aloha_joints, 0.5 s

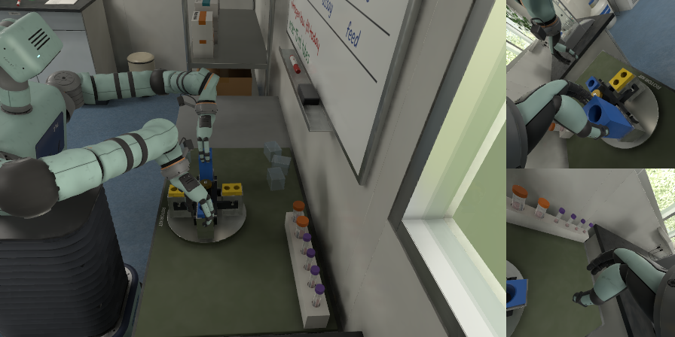R joints 127 71 -103 112 -136 105 -103, 553 -242 200, 0 0 -100, 71 -71 0, 47, tips 12 9 105, 18 69 105, 4 69 105. L joints 92 42 -50 84 128 -91 -2, 556 15 200, 2 0 -100, -3 100 0, 51, tips 12 -6 104, 17 -70 105, 3 -71 105. Torso joints 157. Base. Camera 619 -842 801, 8 79 -61, 100 -7 4
[1.611, 0.742, -0.868, 1.468, 2.227, -1.588, -0.030, 0.64, 0.012, -0.006, 0.104, 0.017, -0.070, 0.105, 0.003, -0.071, 0.105, 2.215, 1.233, -1.803, 1.957, -2.371, 1.840, -1.792, 0.59, 0.012, 0.009, 0.105, 0.018, 0.069, 0.105, 0.004, 0.069, 0.105, 0.157, 0.000, 0.000, 0.000]

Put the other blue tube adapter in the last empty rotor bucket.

[1.497, 0.719, -0.878, 1.499, 2.115, -1.509, -0.089, 0.45, 0.014, -0.028, 0.102, 0.017, -0.057, 0.105, 0.003, -0.062, 0.104, 2.215, 1.233, -1.803, 1.958, -2.372, 1.841, -1.792, 0.59, 0.012, 0.009, 0.105, 0.018, 0.069, 0.105, 0.004, 0.069, 0.105, 0.157, 0.000, 0.000, 0.000]
